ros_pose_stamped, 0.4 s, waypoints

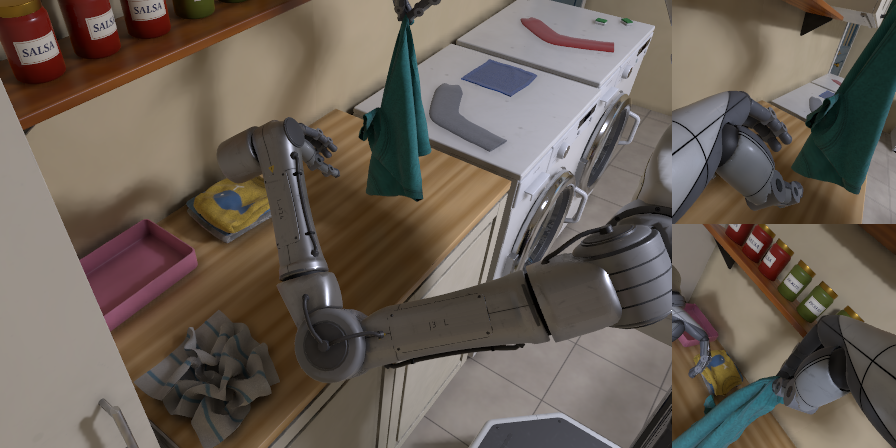R 611 -61 501, 27 7 -96, 86 42 28, 0, tips 19 50 131, 18 62 135, 6 58 135, -11 55 132. L 653 117 259, -44 -61 -66, -76 64 -9, 48, tips 13 -19 134, 25 -83 135, 6 -83 136, -11 -83 131. Base. Camera 65 828 915, 47 -58 -67, -78 -63 0
right_pose: {position: {x: 0.6106, y: -0.0612, z: 0.5014}, orientation: {x: 0.527, y: 0.838, z: 0.104, w: 0.098}}
right_gripper: {position: 0.0000}
right_thumb: {thumb_x: 0.0187, thumb_y: 0.0496, thumb_z: 0.1311}
right_index: {index_x: 0.0182, index_y: 0.0620, index_z: 0.1352}
right_middle: {middle_x: 0.0060, middle_y: 0.0575, middle_z: 0.1345}
right_ring: {ring_x: -0.0112, ring_y: 0.0554, ring_z: 0.1316}
left_pose: {position: {x: 0.6530, y: 0.1169, z: 0.2590}, orientation: {x: 0.367, y: -0.834, z: 0.209, w: 0.356}}
left_gripper: {position: 0.0475}
left_thumb: {thumb_x: 0.0134, thumb_y: -0.0190, thumb_z: 0.1339}
left_index: {index_x: 0.0252, index_y: -0.0826, index_z: 0.1354}
left_middle: {middle_x: 0.0065, middle_y: -0.0828, middle_z: 0.1356}
left_ring: {ring_x: -0.0111, ring_y: -0.0833, ring_z: 0.1313}
base: {forward: 0.0000, left: 0.0000, turn_left: 0.000}

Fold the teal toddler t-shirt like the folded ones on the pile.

right_pose: {position: {x: 0.5954, y: -0.0576, z: 0.5028}, orientation: {x: 0.472, y: 0.870, z: 0.112, w: 0.089}}
right_thumb: {thumb_x: 0.0217, thumb_y: 0.0776, thumb_z: 0.1150}
right_index: {index_x: 0.0214, index_y: 0.0398, index_z: 0.1252}
right_middle: {middle_x: 0.0060, middle_y: 0.0485, middle_z: 0.1301}
right_ring: {ring_x: -0.0112, ring_y: 0.0544, ring_z: 0.1316}
left_pose: {position: {x: 0.6600, y: 0.0954, z: 0.2531}, orientation: {x: 0.322, y: -0.845, z: 0.182, w: 0.386}}
left_gripper: {position: 0.0468}
left_thumb: {thumb_x: 0.0133, thumb_y: -0.0192, thumb_z: 0.1339}
left_index: {index_x: 0.0252, index_y: -0.0823, index_z: 0.1354}
left_middle: {middle_x: 0.0065, middle_y: -0.0824, middle_z: 0.1355}
left_ring: {ring_x: -0.0111, ring_y: -0.0831, ring_z: 0.1314}
base: {forward: -0.0001, left: 0.0000, turn_left: 0.000}
